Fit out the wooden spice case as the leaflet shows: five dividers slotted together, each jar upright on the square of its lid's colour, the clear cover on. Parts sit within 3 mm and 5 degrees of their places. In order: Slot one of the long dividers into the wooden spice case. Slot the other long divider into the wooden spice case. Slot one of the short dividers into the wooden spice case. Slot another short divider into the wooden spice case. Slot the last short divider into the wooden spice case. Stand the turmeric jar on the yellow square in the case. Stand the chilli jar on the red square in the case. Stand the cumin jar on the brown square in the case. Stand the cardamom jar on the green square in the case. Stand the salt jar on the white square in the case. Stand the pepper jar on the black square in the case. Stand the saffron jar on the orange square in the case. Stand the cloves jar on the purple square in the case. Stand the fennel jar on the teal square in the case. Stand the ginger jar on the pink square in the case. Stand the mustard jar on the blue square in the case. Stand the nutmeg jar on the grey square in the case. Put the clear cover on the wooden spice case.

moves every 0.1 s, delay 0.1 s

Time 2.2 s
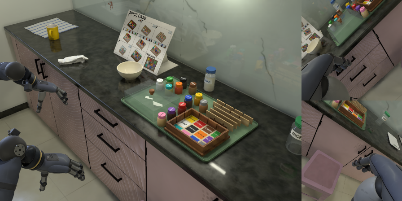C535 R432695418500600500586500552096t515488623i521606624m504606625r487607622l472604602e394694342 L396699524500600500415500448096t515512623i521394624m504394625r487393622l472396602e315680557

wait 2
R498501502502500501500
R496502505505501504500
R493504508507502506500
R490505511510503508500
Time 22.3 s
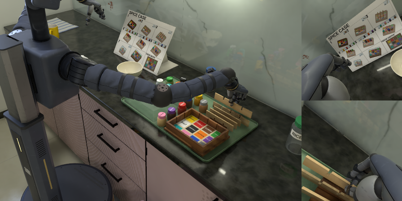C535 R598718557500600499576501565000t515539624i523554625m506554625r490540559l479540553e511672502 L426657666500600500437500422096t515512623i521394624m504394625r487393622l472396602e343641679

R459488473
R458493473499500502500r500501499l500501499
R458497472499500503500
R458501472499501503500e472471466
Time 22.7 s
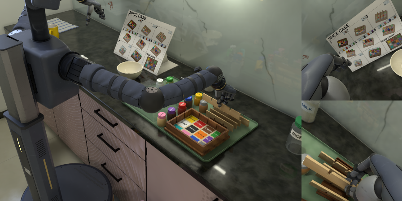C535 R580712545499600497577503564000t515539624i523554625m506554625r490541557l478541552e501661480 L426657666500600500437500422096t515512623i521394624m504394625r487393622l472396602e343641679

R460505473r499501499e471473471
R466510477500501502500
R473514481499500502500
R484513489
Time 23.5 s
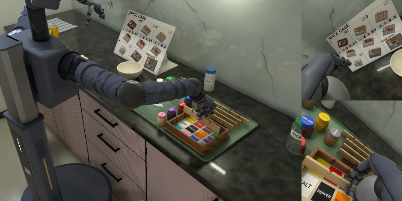C535 R558719530495600495577506563000t515539624i523554625m506554625r490542556l478542551e486646465 L426657666500600500437500422096t515512623i521394624m504394625r487393622l472396602e342640679

hold
hold
hold
R502502500499500499500
R503505501499499499500
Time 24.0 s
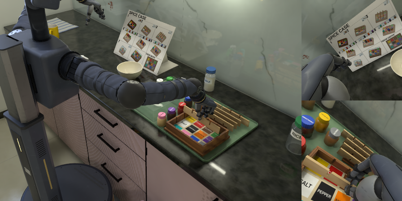C535 R559719530495600495577507563000t515539624i523554625m506554625r490542556l478542551e486646465 L426657666500600500437500422096t515512623i521394624m504394625r487393622l472396602e342640679

R502506501499499500500
R500504500i499494498r500501499
R500502500
R500501500
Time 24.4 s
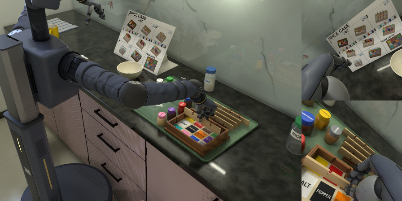C535 R559721530495600494577508564000t515539624i523554625m506554625r490543556l478542551e488647466 L426657666500600500437500422096t515512623i521394624m504394625r487393622l472396602e342640679

R500501501
R501501501
R502501501
R501501501
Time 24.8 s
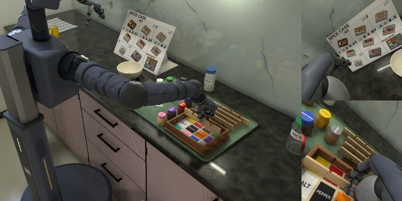C535 R560722531495600494577508564000t515539624i523554625m506554625r490543556l478542551e488647466 L426657666500600500437500422096t515512623i521394624m504394625r487393622l472396602e342640679

R499500501501500498500
R498500500503500497500
R498501498503500497500
R499502497503500496500
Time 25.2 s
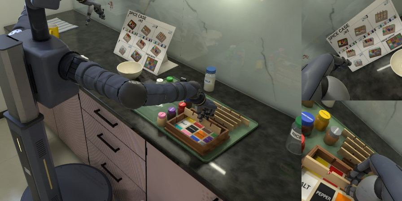C535 R560722531498600497577504564000t515539624i523554625m506554625r490543556l478542551e487646466 L426657666500600500437500422096t515512623i521394624m504394625r487393622l472396602e342640679

R499502497503500496500
R498503498503500497500
R498502499
hold
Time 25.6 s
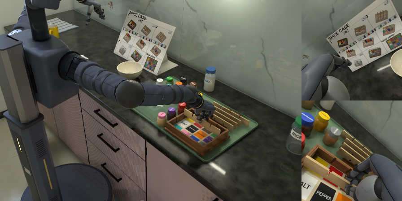C535 R559723530503600501577497564000t515539624i524554625m506554625r490543556l478542551e485645464 L426657666500600500437500422096t515512623i521394624m504394625r487393622l472396602e342640679

hold
hold
R500501500
R500503500501500499500
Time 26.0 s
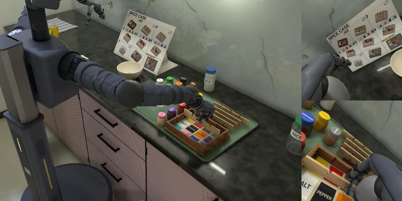C535 R559723530503600501577497564000t515539624i524554625m506554625r490543556l478542551e485645464 L426657666500600500437500422096t515512623i521394624m504394625r487393622l472396602e342640679

R500504500
R500504500501500499500
R499505499501500499500
R499505499501500499500
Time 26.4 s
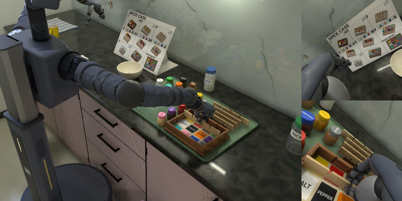C535 R559725530505600502577495564000t515539624i524554625m506554625r490543556l478542551e485645464 L426657666500600500437500422096t515512623i521394624m504394625r487393622l472396602e342640679

R500504500
R500505500
R500505500
R500505500
